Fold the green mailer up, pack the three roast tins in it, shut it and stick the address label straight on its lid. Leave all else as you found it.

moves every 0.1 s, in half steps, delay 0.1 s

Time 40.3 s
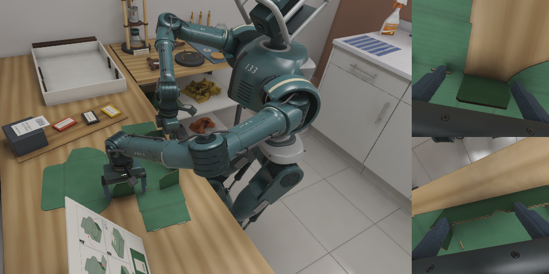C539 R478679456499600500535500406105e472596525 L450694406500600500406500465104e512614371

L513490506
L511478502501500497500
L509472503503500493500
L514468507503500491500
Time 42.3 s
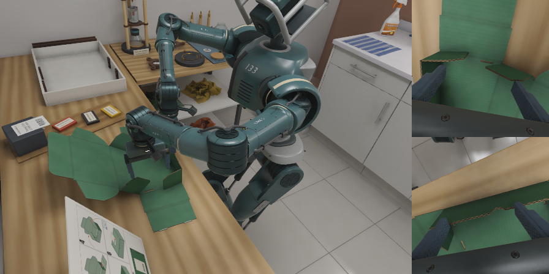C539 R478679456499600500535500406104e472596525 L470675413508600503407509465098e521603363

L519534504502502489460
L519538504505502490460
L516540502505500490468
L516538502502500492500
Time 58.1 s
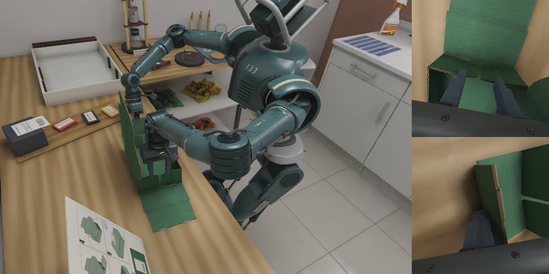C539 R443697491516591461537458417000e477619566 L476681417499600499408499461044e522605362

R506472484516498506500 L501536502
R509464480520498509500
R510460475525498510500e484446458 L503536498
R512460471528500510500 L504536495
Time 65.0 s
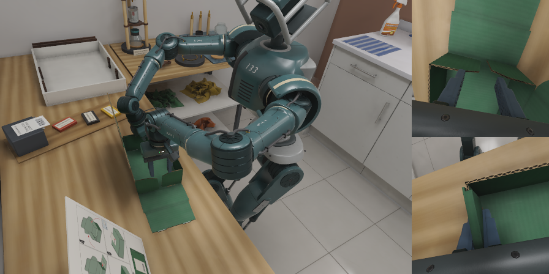C539 R462695472536592516540500408010e470615526 L477680418500600500408500461049e523604361

hold
R508540505
hold
hold
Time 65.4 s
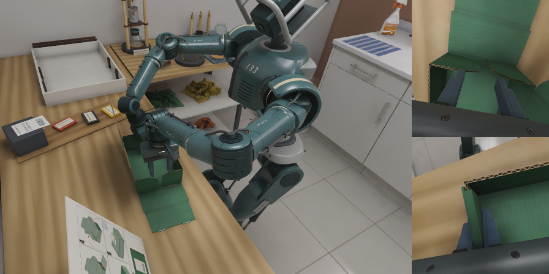C539 R462696472535592516540500408010e470615526 L477680418500600500408499461048e523604361

hold
hold
L496498498502500499460
R509530506 L494464499502500499460
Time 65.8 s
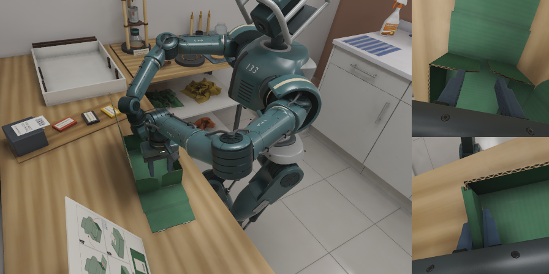C539 R462696472534593515540500408010e470615526 L477680418499600500408499461048e523604361

R509524506 L496434493500496500460e514464496
R509522506 L506450472500474500464
L518490448499448498500
L526516433501434497500
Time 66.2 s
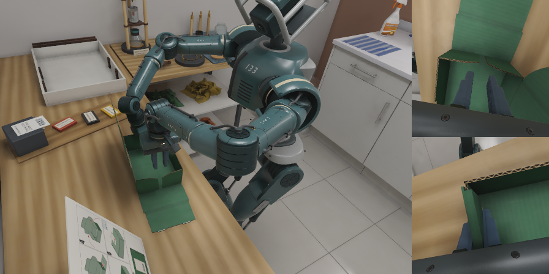C539 R462696472535593515540500408010e470615526 L477670415499600500411499455018e526600359

L524520434502432499500
L524520434500434500500
L526520433499432498500e556508473
L526520433499432498500e557510475
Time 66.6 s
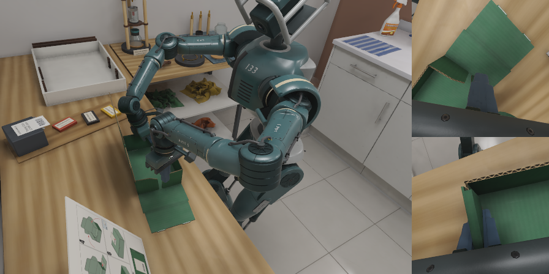C539 R462696472535593515540500408010e470615527 L484674400500600500447500415000e541603351

L524520434502432499500e561510477
L526520433502432499500
L526520433500432500500
L524522434499434498500
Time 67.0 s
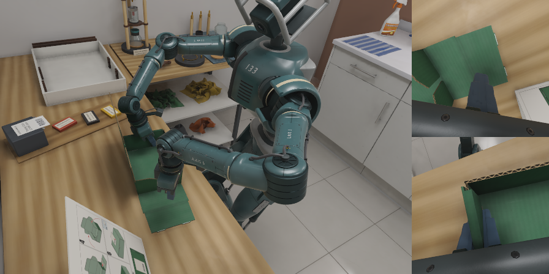C539 R462696472535593515540500408010e470615527 L490677386500600500494500400000e554606346

L524534437499436498500
L517562449499448498500
L512588466500464500500
L505582485500482500500e491512501
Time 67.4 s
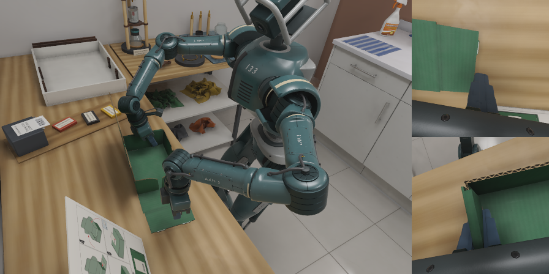C539 R462696472535593515540500408010e470615527 L494684376500600500532500405000e560609345

L498560497
L493536507
L492522513
L491510515
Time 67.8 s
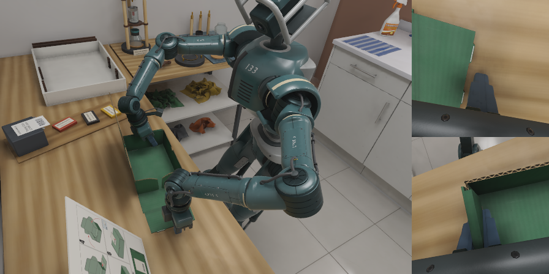C539 R462696472535593515540500408010e470615527 L495697374500600500539500408000e557611346

L490504514
L488504518
L489504519
hold
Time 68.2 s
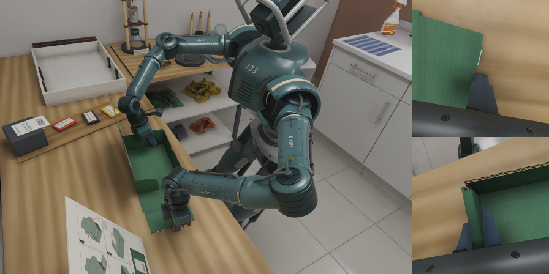C539 R462696472535593515540500408010e470615527 L493698377500600499540499408000e554611346

R509522506 L492504513
hold
hold
L492500513
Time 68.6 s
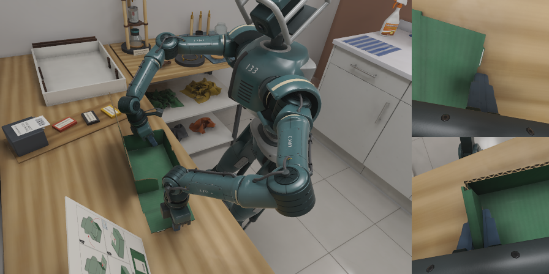C539 R462696472535593515540500408010e470615526 L493698377501600498540498408000e554611346

L492494513
L492486513
L490478514
L488474515
L488472518
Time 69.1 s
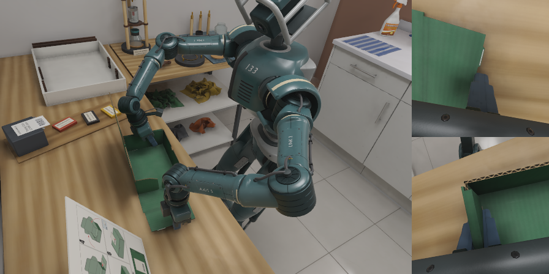C539 R462696472534593515540500408010e470615527 L493695378501600498539498408000e554611346

L486472519
L485472521
L485472524
L482476528507500503500
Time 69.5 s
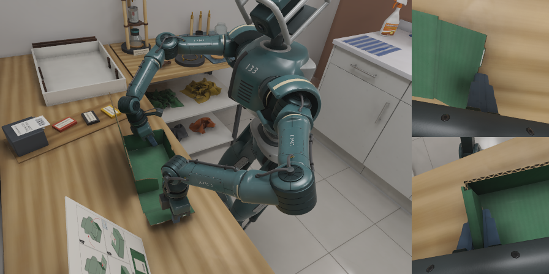C539 R462696472534593515540500408010e470615526 L493689380501600498539498408000e554609346

L480486535525500510500
L477498541546500520500
L479510537553500523500
L481510536551500524500
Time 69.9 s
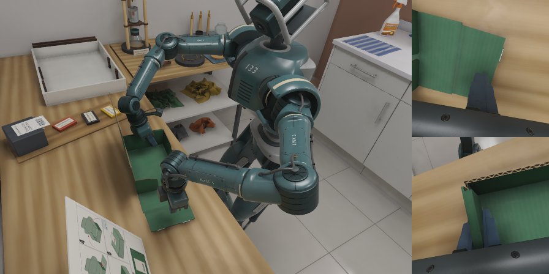C539 R462696472535593515540500408010e470615527 L489686387493598519538520410000e560611345

L482520531539498520500
L485530524525498513500
L488540515e484504501
L492538510500502500500
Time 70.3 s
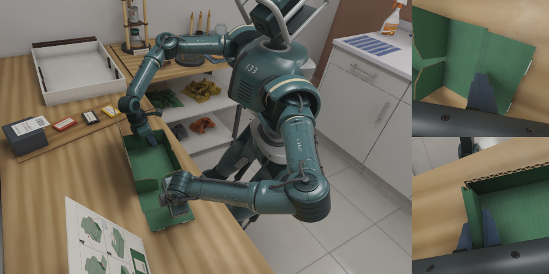C539 R462696472535593515540500408010e470615527 L487690393482589541535545418000e562614345

L494512509490500495500
L493480512481500489500
L489456519467500483500
L486450526455500479500
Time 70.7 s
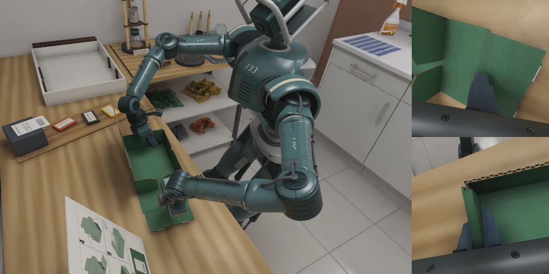C539 R462696472535593515539500408010e470615527 L486692395485592536536539415000e557613346

L480450532451500479500e398452533
L481458534456500481500e397450543
L488476522472500487500
hold
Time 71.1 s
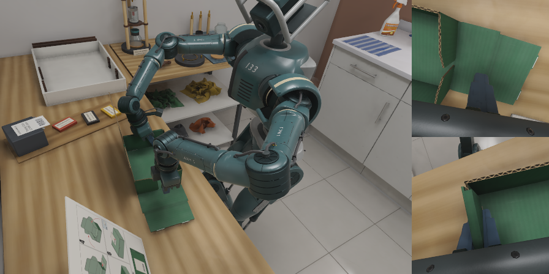C539 R462696472535593515539500408010e470615526 L483681402499600502539502408000e536603353

hold
hold
L496502500
hold
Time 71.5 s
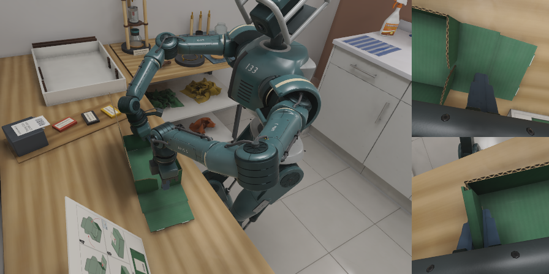C539 R462696472535593515539500408010e470615527 L483681402500600500539500408000e535602353

L505506475
L525512432
L539518398
L542520389500502500500
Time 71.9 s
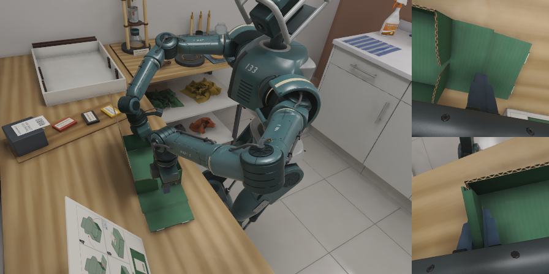C539 R462696472535593515539500408010e470615527 L486682394500600500539500408000e546605349

L536538401
L528568422
L518582448
L507568474
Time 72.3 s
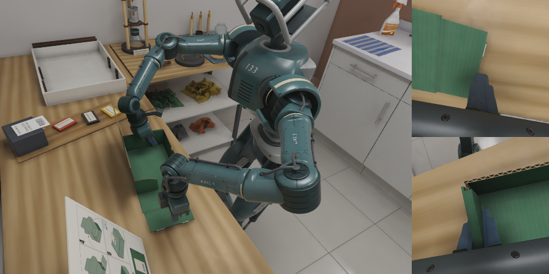C539 R462696472535593515539500408010e470615527 L493692375500600500538500408000e558610346

L502542492
L499520498
L497510499
hold
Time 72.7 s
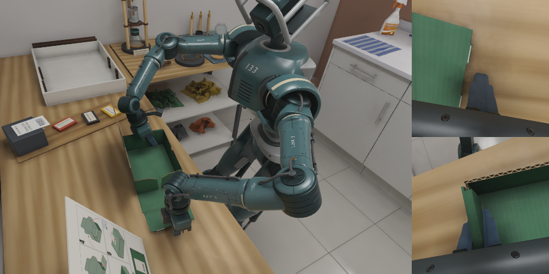C539 R462696472535593514539500408010e470615526 L494698373500600500538500408000e557611346

hold
R509526506 L494508506
R509530506 L492504513
L487504520
L486504523
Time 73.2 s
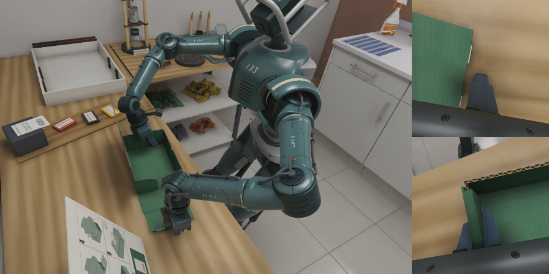C539 R462696472535593515539500408010e470615526 L494698374500600500538500408000e556611346

L487504520
L489504517
L490504514
hold
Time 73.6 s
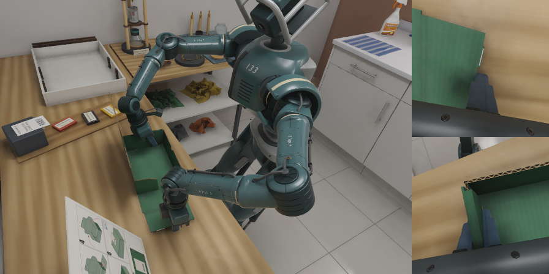C539 R462696472534593515539500408010e470615526 L493698377500600499539499408000e553611346

hold
L490500511513500506500
L492496513524500511500
L490492511529500512500
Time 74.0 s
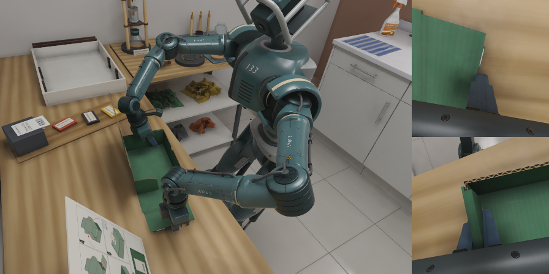C539 R462696472534593515539500408010e470615526 L492698377499600501539501408000e554612346

L489486509529502512500
L489482509
L489478512508500505500
L488476515
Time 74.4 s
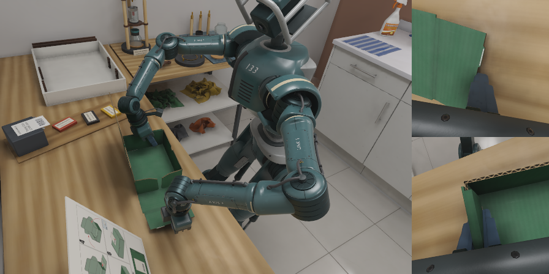C539 R462696472534593515539500408010e470615526 L492695378493598518537519409000e562612345

L488474518503500501500
L488476518
L486480519
L490488514
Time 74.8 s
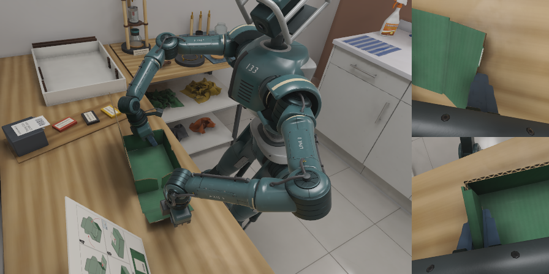C539 R462696472534593515539500408010e470615526 L491689381492598518538520410000e562611345

hold
hold
L493504504
L493504507503500501500
L486498519509500503500
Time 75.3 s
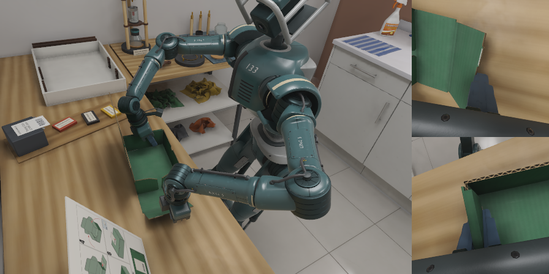C539 R462696472534593515539500408010e470615526 L491688381492598518538520410000e562611345

L481492534516502506500
L478498543525502510500
L476506544532500513500
L481522536528500510500
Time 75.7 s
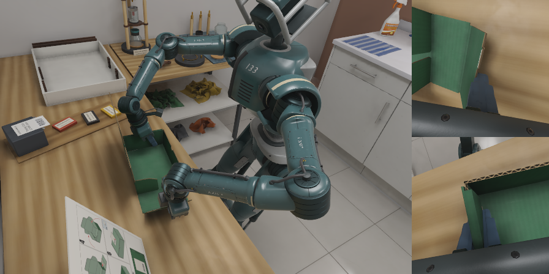C539 R462696472535593515539500408010e470615526 L488687387488595528536531412000e562612345

L482532528517500508500
L485542524
L486556523499500498500
L486528516491500494500
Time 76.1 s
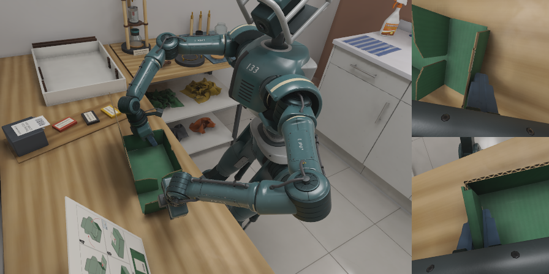C539 R462696472534593515539500408010e470615526 L486693393483590541534544417000e559615345

Re504532476 L491484515482500490500e466482506
L489458524469502485500e445468512
L485446531459502481500e425456520
L481446536454500480500
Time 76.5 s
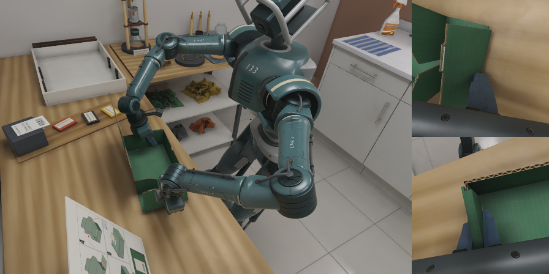C539 R462696472534593515540500408010e470615526 L485689396490596525537527411000e549609348

L481454536456500483500
L485472524472500490500
hold
hold
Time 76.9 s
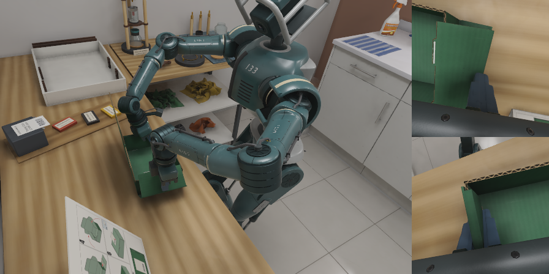C539 R462696472534593515540500408010e470615526 L482680402499600500538500408000e536603353

hold
hold
L496486512503500493540
L495470525504500488540
